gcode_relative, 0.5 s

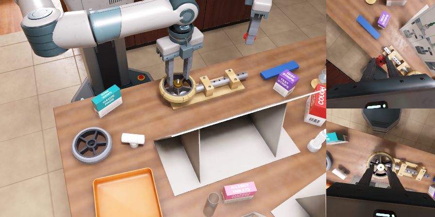R 594 69 118, 0 0 -100, 0 100 0, 48. L 594 340 183, 0 0 -100, 75 -67 0, 35. Camera 1137 -265 806, -53 27 -80, 46 89 0

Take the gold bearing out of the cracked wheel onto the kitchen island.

T1 G91 G1 X-0.2 Y-0.2 Z-7.3
T2 G91 G1 X0.0 Y0.0 Z0.0 A0.0 B0.0 C0.0 S25.3
